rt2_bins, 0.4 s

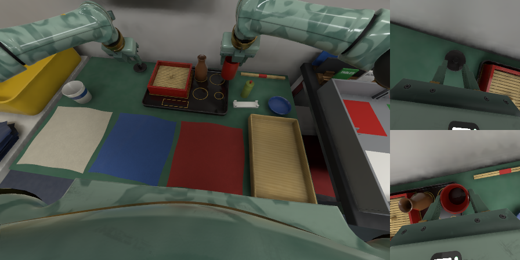R 648 -91 99, 43 1 -91, 0 -100 -1, 61. L 669 321 59, 46 0 -89, 1 -100 0, 36. Base. Head 6 64. Camera 178 6 438, 43 4 -90, 10 -100 0

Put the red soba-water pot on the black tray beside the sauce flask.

0 131 156 117 128 128 128 123 128 128 128 128 128 128 172 128 128 128 128 128
